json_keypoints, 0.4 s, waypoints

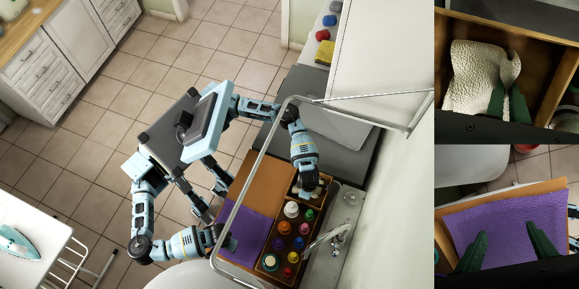R 515 -219 94, 0 0 -100, -96 -27 0, 60. L 622 210 62, -3 10 -99, 30 -95 -10, 9. Base. Camera 879 -318 1596, -43 25 -87, 72 68 -16
{"right": {"points": [514.8, -219.7, 214.2, 553.8, -208.2, 94.4, 476.4, -230.3, 94.1]}, "left": {"points": [625.1, 198.5, 181.4, 626.3, 196.5, 60.5, 617.6, 224.3, 63.5]}, "base": [0.0, 0.0, 0.000]}

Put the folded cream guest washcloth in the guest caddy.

{"right": {"points": [514.9, -219.6, 214.2, 553.9, -208.3, 94.3, 476.5, -230.3, 94.1]}, "left": {"points": [627.3, 192.7, 186.9, 632.0, 179.7, 65.4, 618.0, 224.7, 69.3]}, "base": [0.0, 0.1, 0.000]}
